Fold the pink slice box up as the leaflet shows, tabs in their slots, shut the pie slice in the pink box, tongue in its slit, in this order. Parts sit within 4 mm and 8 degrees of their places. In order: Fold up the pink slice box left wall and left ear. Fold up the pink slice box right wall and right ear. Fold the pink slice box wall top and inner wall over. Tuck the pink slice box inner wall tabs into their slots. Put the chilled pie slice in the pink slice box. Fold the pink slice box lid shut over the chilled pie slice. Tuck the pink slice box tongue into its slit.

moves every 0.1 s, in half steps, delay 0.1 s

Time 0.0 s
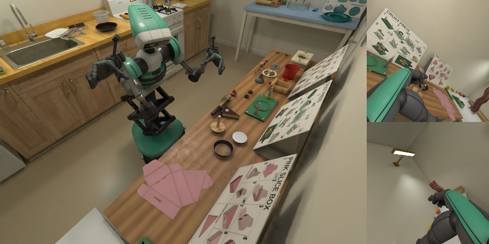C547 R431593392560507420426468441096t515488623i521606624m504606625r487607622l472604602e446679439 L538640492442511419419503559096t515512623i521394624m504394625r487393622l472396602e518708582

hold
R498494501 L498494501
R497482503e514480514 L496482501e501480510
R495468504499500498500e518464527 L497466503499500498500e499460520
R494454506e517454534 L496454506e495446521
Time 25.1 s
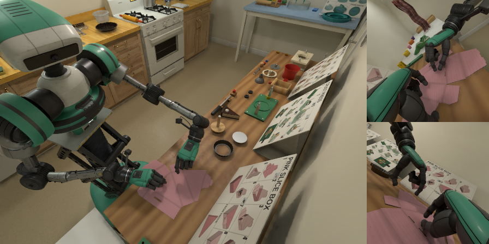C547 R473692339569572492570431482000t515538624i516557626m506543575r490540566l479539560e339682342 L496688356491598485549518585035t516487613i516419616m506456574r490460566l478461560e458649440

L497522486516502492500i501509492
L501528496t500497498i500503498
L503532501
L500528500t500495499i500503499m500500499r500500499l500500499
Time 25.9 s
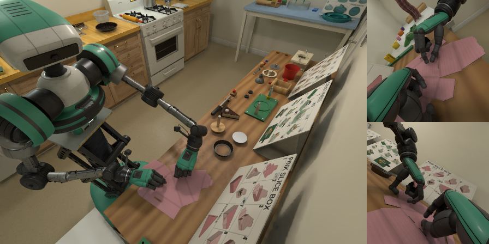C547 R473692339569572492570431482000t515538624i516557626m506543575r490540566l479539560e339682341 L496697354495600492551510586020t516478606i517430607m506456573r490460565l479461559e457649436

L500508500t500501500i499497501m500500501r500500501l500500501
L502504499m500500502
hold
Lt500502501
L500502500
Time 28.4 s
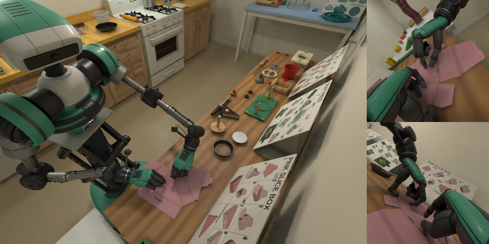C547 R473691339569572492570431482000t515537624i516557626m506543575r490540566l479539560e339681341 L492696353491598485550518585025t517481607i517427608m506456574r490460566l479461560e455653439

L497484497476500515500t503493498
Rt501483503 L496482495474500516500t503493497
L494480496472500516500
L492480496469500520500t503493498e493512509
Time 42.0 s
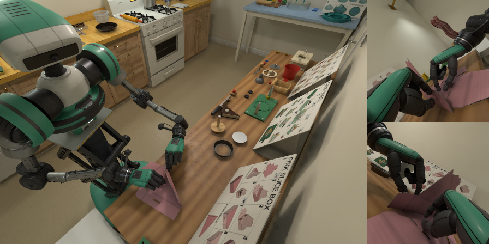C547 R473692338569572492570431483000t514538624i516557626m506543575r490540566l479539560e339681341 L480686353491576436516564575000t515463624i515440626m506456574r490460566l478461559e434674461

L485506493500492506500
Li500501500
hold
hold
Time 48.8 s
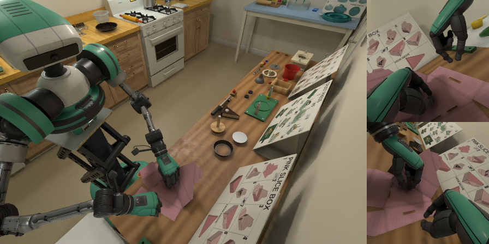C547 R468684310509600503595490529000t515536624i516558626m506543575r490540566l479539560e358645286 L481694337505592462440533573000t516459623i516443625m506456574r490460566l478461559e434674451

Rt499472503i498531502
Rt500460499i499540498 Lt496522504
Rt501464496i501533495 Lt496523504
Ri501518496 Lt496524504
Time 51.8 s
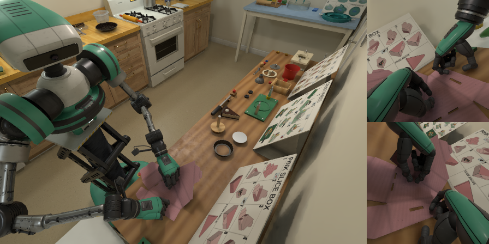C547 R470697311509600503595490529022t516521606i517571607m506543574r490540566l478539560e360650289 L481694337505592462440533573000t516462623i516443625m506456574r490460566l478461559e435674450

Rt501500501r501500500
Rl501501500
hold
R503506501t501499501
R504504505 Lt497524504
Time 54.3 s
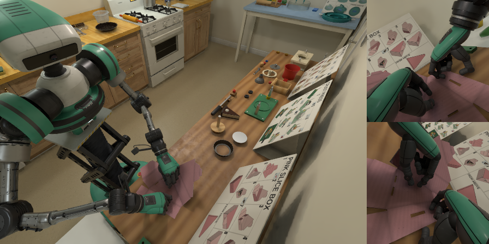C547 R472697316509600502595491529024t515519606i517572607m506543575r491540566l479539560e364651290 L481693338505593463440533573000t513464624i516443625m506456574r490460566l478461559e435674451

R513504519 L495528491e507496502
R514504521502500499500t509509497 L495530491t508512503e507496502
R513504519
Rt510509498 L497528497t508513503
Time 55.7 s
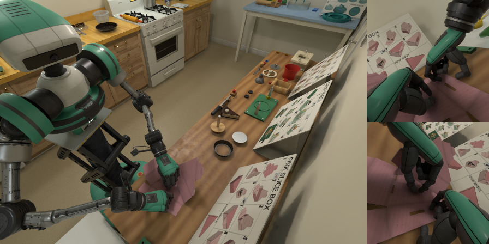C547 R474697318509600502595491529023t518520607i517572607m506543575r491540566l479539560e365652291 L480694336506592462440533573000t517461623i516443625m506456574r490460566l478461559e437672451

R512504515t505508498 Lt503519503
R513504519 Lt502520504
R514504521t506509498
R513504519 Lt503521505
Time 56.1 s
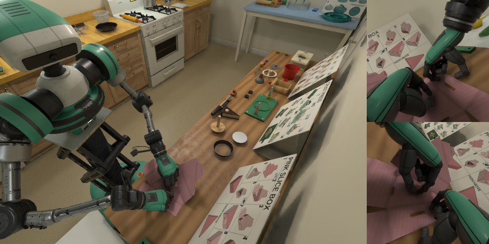C547 R474697318509600502596491528024t515519607i517572607m506543575r491540566l479539560e366653292 L480694336506592462440533573000t516460622i516443625m506456574r490460566l478461559e437672451

hold
R510504511t508509498
R510504511502502499500 Lt504522505
Rt509510498 Lt504523505
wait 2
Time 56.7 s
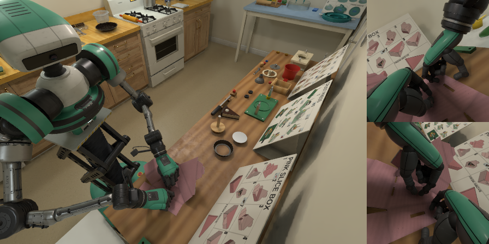C547 R474697319509600502596491528025t515518608i517572607m506543575r491540566l479539560e366653292 L480694336506592462440534573000t515460623i516443625m506456574r490460566l478461559e437672451

R509500514502502499500t510510497 Lt504524505
R510496517
R511492519503502497500
R511488519506502492500
R511486519507502485500
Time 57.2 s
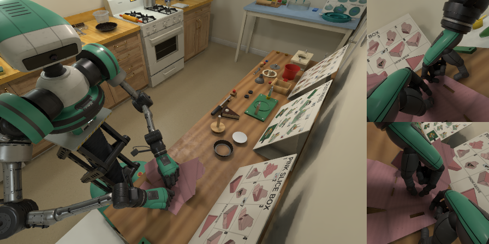C547 R475696320511599503596489527026t516518608i517572607m506543575r491540566l479539560e366653292 L481694336506592462440534573000t514461623i516443625m506456574r490460566l478461559e437672451

R510484517507502478500
R510482517510502473500
R509484514510502469500
R508484512511502466500
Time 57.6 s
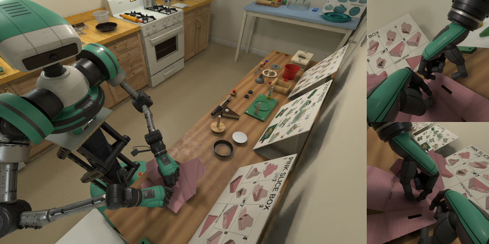C547 R476692321529596507592470526026t516518607i517572607m506543575r491540566l479539560e359653291 L481694336506592462440534573000t514461623i516443625m506456574r490460566l478461559e437672451

R506484511512502468500t508511498 Lt505524504
R508492510508502480500
Lt504524504
Rt506507500
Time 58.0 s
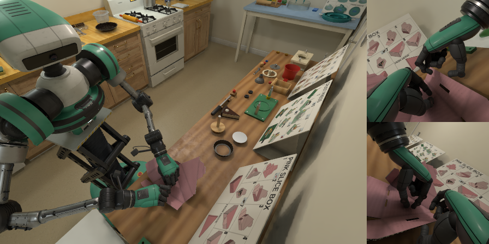C547 R476688322542590511587456524021t519522605i517572607m506543575r491540566l479539560e354652291 L481694336506592462440534572000t514460623i516443625m506456574r490460566l478461559e437672451

Rt505506501 Lt504525504
hold
Rt503503502
Rt503503503
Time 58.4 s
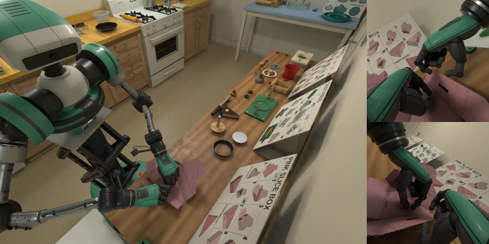C547 R476688322542590512587456524019t520524604i517572607m506543575r491540566l479539560e354652291 L481694336506592462440534572000t514460623i516443625m506456574r490460566l478461559e437672451

Rt502502503
R511508507502502495500t502501504
R512498515507506483500t501501504
R514492521508506476500t501501504
R514490514505504479500t499499501
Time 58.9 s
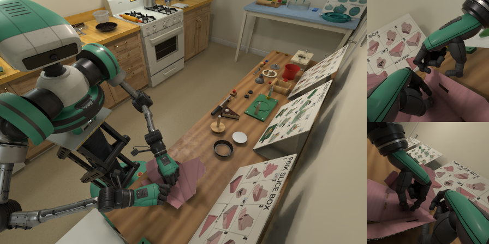C547 R477687325549586514583449521019t520524608i517572607m506543575r491540566l479539560e352655293 L481694336506592462440534572000t514460623i516443625m506456574r490460566l478461559e437672451

R509488507502502489500t497497499
R506490504501502496500t497497498 Lt502524504
R501494496
R484496474499500504500
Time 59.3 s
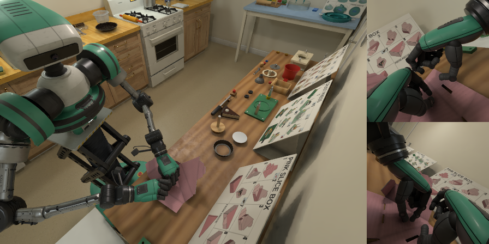C547 R478684327556582514580442519021t517522607i517572607m506543575r491540566l479539560e351658295 L481694336506592462440534572000t515460623i516443625m506456574r490460566l478461559e437672451

R466496459498500507500
R453490468496498506500
R448486485494498502500
R447482494494498502500 Lt503523505
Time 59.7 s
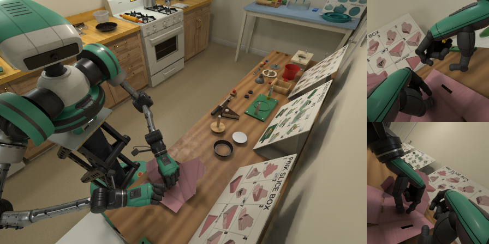C547 R470682321553584512581446521022t517521606i517572607m506543575r491540566l479539560e342647289 L481694336506592462440534572000t515460623i516443625m506456574r490460566l478461559e437672451

R454486495494496502500 Lt503522505
R477494495
R497502497
hold
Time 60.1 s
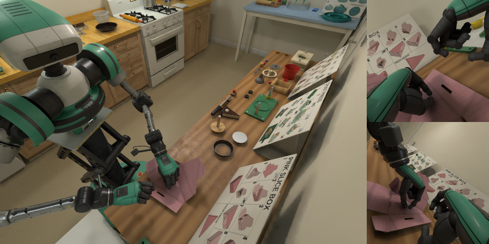C547 R462679321553584510581447524022t517521606i517572607m506543575r491540566l479539560e337641287 L481694337506592462440534572000t515460623i516443625m506456574r490460566l478461559e437672451

R503502497 Lt503524504
R515510495501502504500 L495530498
R545528490505504513500 L495516498t502524504
R563542492504504524500 L497502497t502525504
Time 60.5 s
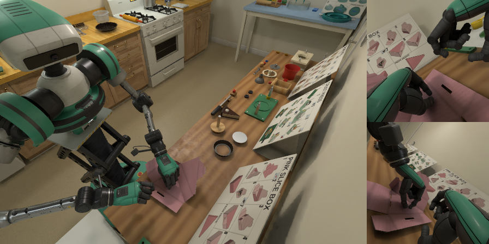C547 R464681320551585510582448523022t517521606i517572607m506543575r491540566l479539560e341644288 L480694336506592462440533573000t514460623i516443625m506456574r490460566l478461559e437672451

R544544499499502528500 L497494499
R516542503495502527500 L504494511501502502500
R501536504494500524500 L522494539503508501500t500513501
R501530504495500521500 L533498552503512501500t498507500
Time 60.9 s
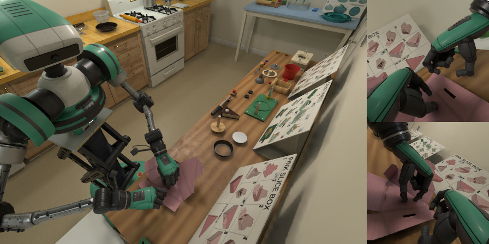C547 R471691320533594509591466522022t517521606i517572607m506543575r491540566l479539560e352650290 L481692337504593463440532574012t518477627i516443625m506456574r490460566l478461559e440671454

R504524505495500517500 L525510536t497500500
R503518503497500510500 L510520511t497495500
R501510504 L501528502t497492500
R503506503 L500532500t496493499
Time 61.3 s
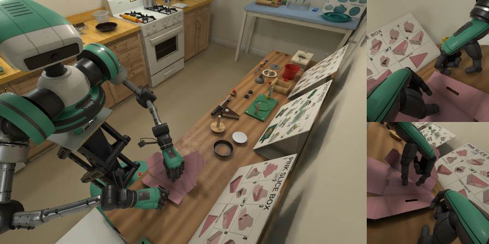C547 R471695321524597506594475523022t517521606i517572607m506543575r491540566l479539560e355652291 L485692344502593463444532576010t518475627i516443625m506456574r490460566l478461559e441669458

L502530499t496495499
Lt496498499
Lt496501500
Lt496504501
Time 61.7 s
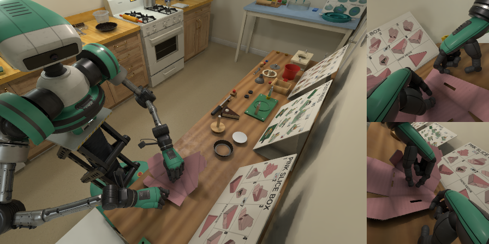C547 R471696321524597506594475523022t517521606i517572607m506543575r491540566l479539560e356653291 L485694344502593463444532576000t517460624i516443625m506456574r490460566l478461559e441670458

L500516500t496506502
Lt496507502
L500510500t496509502
L502498499t496510502
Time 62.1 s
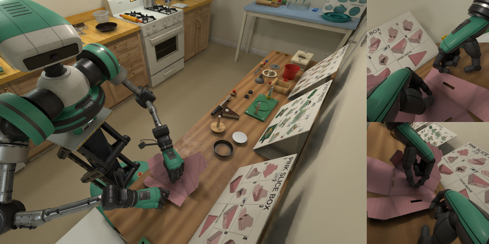C547 R471696321524597506594475523022t517521606i517572607m506543575r491540566l479539560e356653291 L485694344502593463444532576000t515458623i516443625m506456574r490460566l478461559e441670458

L502484499t497511503
L500478500t498510502
L500478500t501503501
L501486502t503497499
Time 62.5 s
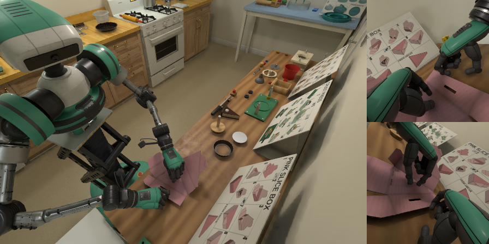C547 R472696321524597506594475523022t517521606i517572607m506543575r491540566l479539560e356653291 L485691343502593464444531577004t512468625i516443625m506456574r490460566l478461559e442669458

R501500504 L503492508t503495499
R507498513500496500500 L509498526500496500500
R512496521500492500500 L513504538500494500500
R513500525 L509512526t500499500
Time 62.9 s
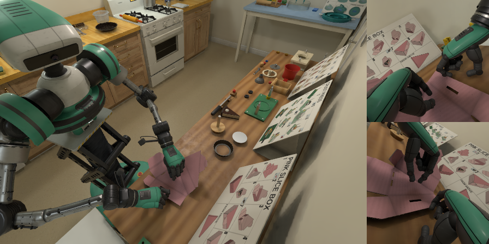C547 R473695322524597507594475525022t517521606i517572607m506543575r491540566l479539560e358653291 L487689347503593464442531575000t515464624i516443625m506456574r490460566l478461559e441669461

R510504522 L503514509500498500500
R506502511 L500516500
L499518498
L499522498
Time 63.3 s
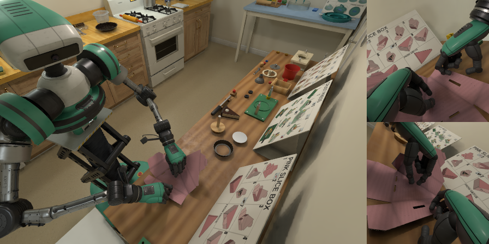C547 R474696326524597507593475526022t517521606i517572607m506543575r491540566l479539560e360655293 L487693349503593464441531575000t515463625i516443625m506456574r490460566l478461559e440670462

L500520500
L498518501
L500516500t499506501
Lt499508502
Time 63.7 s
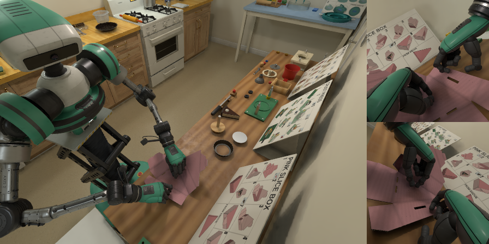C547 R474696326524597507593475526022t517521606i517572607m506543575r491540566l479539560e359655293 L487694349504593463441532574000t516457623i516443625m506456574r490460566l478461559e440670462

Lt499509503
R505500502 Lt499510503
R514500514500498500500 Lt498511503
R519502523500496500500 Lt498512503
R517500524501498496500 Lt498513503
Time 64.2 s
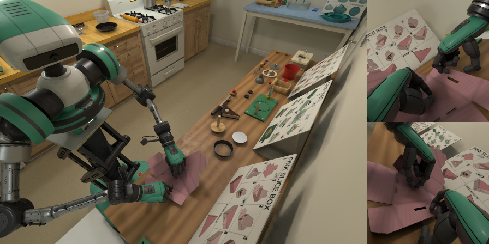C547 R476695328524597507593475527022t517521606i517572607m506543575r491540566l479539560e362657294 L487694349504593463441532574000t516458623i516443625m506456574r490460566l478461559e440670462

R510496517503500490500 Lt498514503
R507488513508500480500 Lt498515504
R503480508509500471500 Lt498515504
R503474508509500467500 Lt498516504
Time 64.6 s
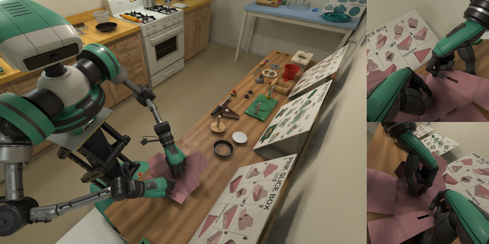C547 R478694332534594511590465526022t516521606i517572607m506543575r491540566l479539560e359658295 L487694349504593463441532574000t516460623i516443625m506456574r490460566l478461559e440670462

R503472509511500464500 Lt498516503
R503472509511500466500 Lt498517503
R504474511510500469500 Lt498517503
R508478516508500474500t501501499 Lt498518503
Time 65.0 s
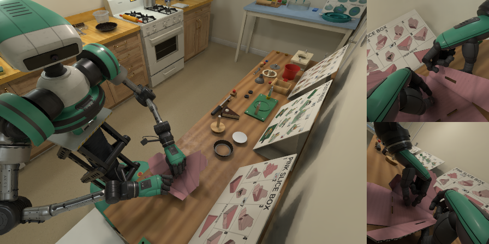C547 R479688334556581517578442523023t516520607i517572607m506543575r491540566l479539560e353660297 L487694349504593463441532574000t515460624i516443625m506456574r490460566l478461559e440670462

R506482511505500485500
R493492486500500500500 Lt498519503
R482500462496500512500t501502499
R477502453494500519500 Lt497520504
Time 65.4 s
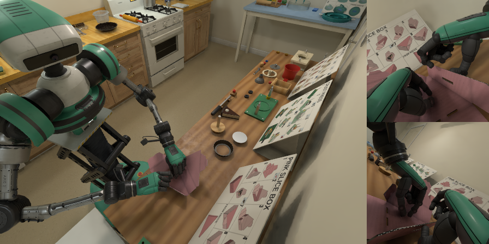C547 R479684333562576519573436522022t517521606i517572607m506543575r491540566l479539560e351657294 L488694349504593463441532574000t516461623i516443625m506456574r490460566l478461559e440670462

R471494460493500517500
R447478476490498514500t500499500 Lt497521504
R436468493488496508500
R458478500 Lt497521503
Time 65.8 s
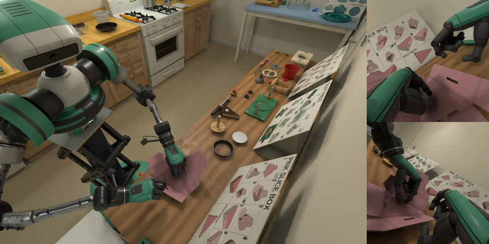C547 R469682326553584514580445526022t517522606i517572607m506543575r491540566l479539560e344644288 L488693349504593463442532574000t515461624i516443625m506456574r490460566l478461559e440670462

hold
Lt497522503
hold
Rt500500501i500501501
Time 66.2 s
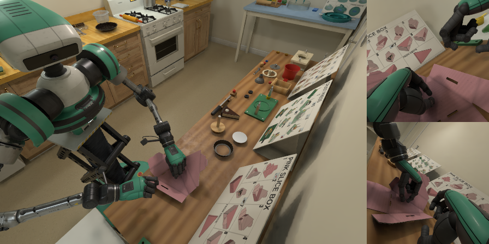C547 R466680326552584513580446528022t517521606i517572607m506543575r491540566l479539560e342643287 L488693349504593463442533574000t515461624i516443625m506456574r490460566l478461559e440670462

Rt500497506i498505508 Lt497522502
Rt501488515i498516516
Rt501477516i499526514
Rt498473510i500525507
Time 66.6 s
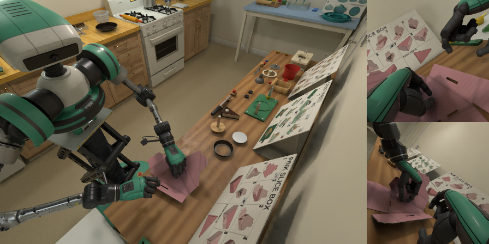C547 R466680326552584513580447528044t518508621i514591623m506543575r491540566l479539560e342643287 L488694349504593463441532574000t515462623i516443625m506456574r490460566l478461559e440670462

Rt499481503
Rt498491499i500505499
Rt499496499 Lt498522504
hold
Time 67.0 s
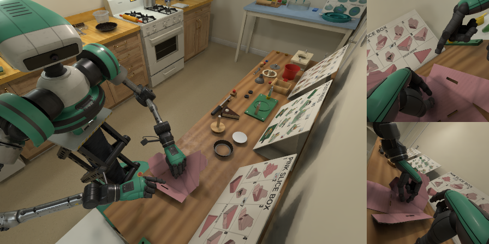C547 R466680326552584513580447528070t516489623i515605623m506543575r491540566l479539560e342643287 L488694349504593463441532574000t515462623i516443625m506456574r490460566l478461559e440670462

hold
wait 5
Rt500503501i500491502 Lt497522503
Rt500508501i500485502
Rt500511501i500483501
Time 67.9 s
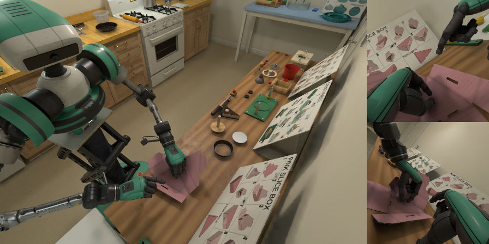C547 R466680326552584513580447528064t515491624i515596625m506543575r491540566l479539560e342643287 L488693349504593463442533574000t515462624i516443625m506456574r490460566l478461559e440670462

Rt499511500i500487500
Rt499512500i500487500
Rt500513500i500487500
Rt500513500i500488500
